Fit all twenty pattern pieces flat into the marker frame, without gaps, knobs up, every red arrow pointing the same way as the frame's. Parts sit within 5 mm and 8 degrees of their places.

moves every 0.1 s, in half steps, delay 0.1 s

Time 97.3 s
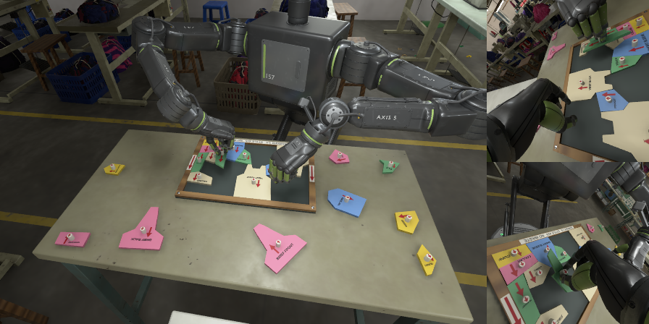C544 R486636404502600502594497534002t515533625i516556626m506545565r490541557l478541552e432568456 L528639377499600500596501529014t515474624i515432626m507457573r490460566l479461559e628586375

R598498470 L596496454500542500500
R600498469498504499500 L600496455500546500500
R607498467 L609496457498550500500
R615496463 L619498458499552502500
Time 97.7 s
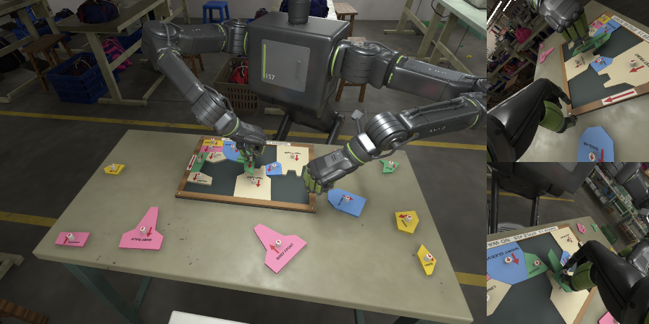C544 R508636397502600501595497532002t515533625i516556626m506545565r490541557l478541552e443568444 L550639366499600501600501497014t515474624i515432626m507457574r490460566l479461559e645587389

R620496462500502500500 L626498459500554502500e522508530
R613502466500504500500e580534449 L630502460500556500500
R598514472e566560457 L633506463498556499500
R569520479498502499500e546560470 L622508470500552498500
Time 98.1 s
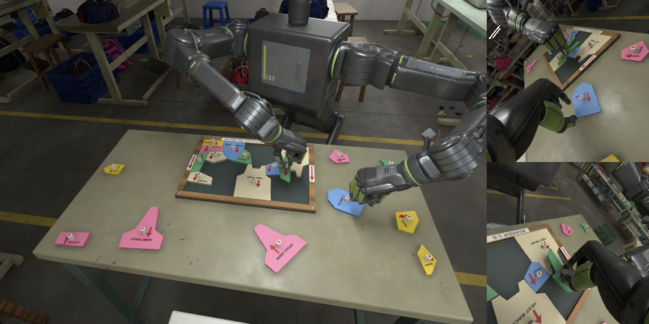C544 R534636389502600502595498530002t515533625i516556626m506545565r490541557l478541552e461572432 L577639356497600501592503460014t515474624i515432626m507457574r490460566l479461559e651589397

R536526489498502499500e527550483 L604512478500546498500
R516522496e514540490 L577510487500534498500
R504512501e505524497 L544506495501520496500
R499502502e503512497 L520502499501510496500
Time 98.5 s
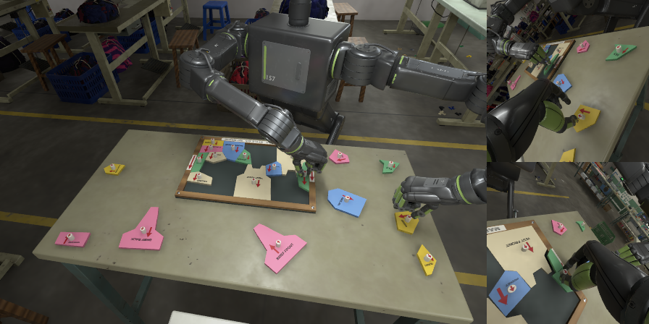C544 R544641386503600501596497529002t515533625i516556626m506545565r490541557l478541552e468583427 L600642350496600502574504433014t515474624i515432626m507457574r490460566l479461559e651589397

Re500508500
L500498502500502498500
hold
hold
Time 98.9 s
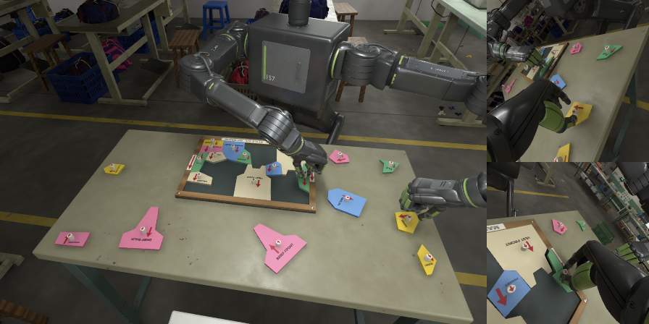C544 R544642386503600501596497529002t515533625i516556626m506545565r490541557l478541552e467585427 L603642350498600502571503430014t515474624i515432626m507457574r490460566l479461559e650589396

hold
hold
R497498505 L497498503
hold
R497498503
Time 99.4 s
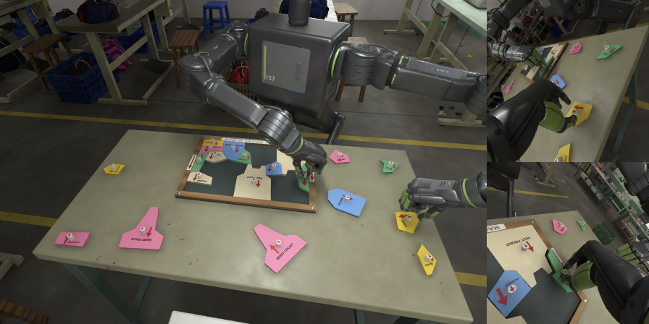C544 R544642386503600501596497529002t515533625i516556626m506545565r490541557l478541552e467585427 L603642350498600502571503430014t515474624i515432626m507457574r490460566l479461559e650589396

L499496504
hold
hold
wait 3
R503500503502500501500 L498510500t500495500i500507500
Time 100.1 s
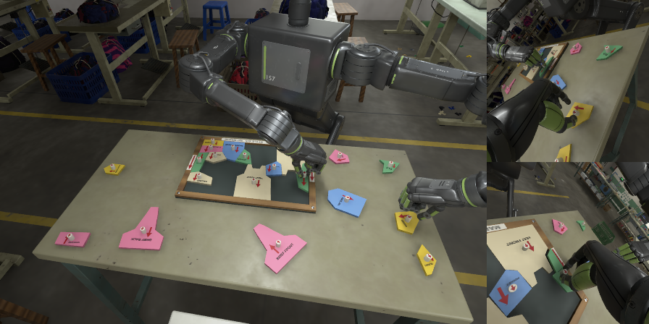C544 R544642386503600501596497529002t515533625i516556626m506545565r490541557l478541552e467585428 L602642350498600502571503430014t515474624i515432626m507457574r490460566l479461559e650589396

R506502500503500503500e517510494 L498520499
R504504501t502509497i501492497r500501500e515516494 L498524499t500495500i500507499e497500497
R500504502500500502500e507516496 L498520500t500496500i500507499
R499506504e505516497 L499512502t500496500i501506500
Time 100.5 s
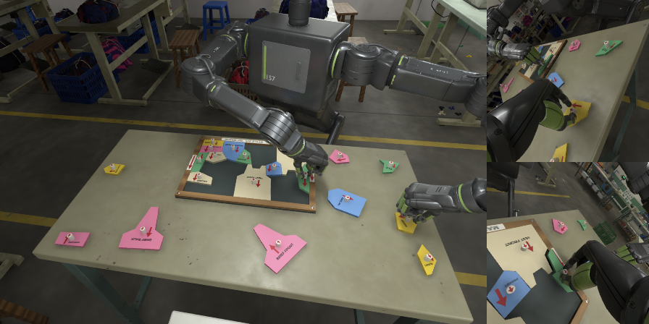C544 R545643386501600502596498529001t515534625i516556626m506545565r490542557l478541552e469587427 L602647350498600502571503430006t515469624i516440625m507457574r490460566l479461559e650589395

R501510504e506518499 Lt500496500
R501510506t500508498i501493498e504522499 Lt500499500i500501500
R502508508t500506499i501495499m500500501r500500501l501500501e502516500 Lt501495499i501505498m500500499r500500499
R500506508m500499502r500499502l501499502e502514500 Lt501493498i501507497m500500497r500500497l500500497
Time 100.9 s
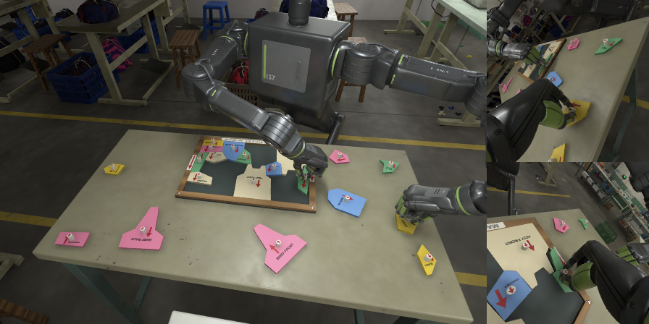C544 R545645386501600502596498529002t516533625i516555626m506545565r490542557l478541552e469590427 L602648350498600502571503430002t515467625i516443626m507457574r490460566l479461559e649588395

R500506508t500508498e502508500 L500498502
Re502498500 Lt501492498i501508498m500500497r500500497
Rt501508498i501494498 Lm500500497r500500497l501499498
R500498502 Lm500500497l501499498
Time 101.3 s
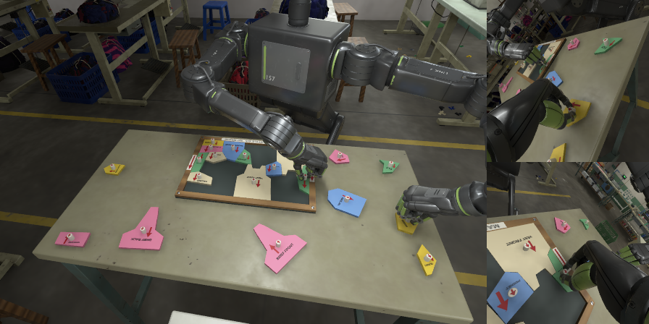C544 R545646387501600502596499529001t515534625i516556626m506544567r490541559l479540554e468592427 L602648349498600502571503430001t515466624i516444626m507457570r490460563l479460556e649589394

Ri501493498 Lm500500497r500500497l500499498
Rt501506498i500495498 L499494502
Rt500502500i500498500 L497478503m500500497r500499498l500500498
Rt500499500i500501500 L493460506500498500500
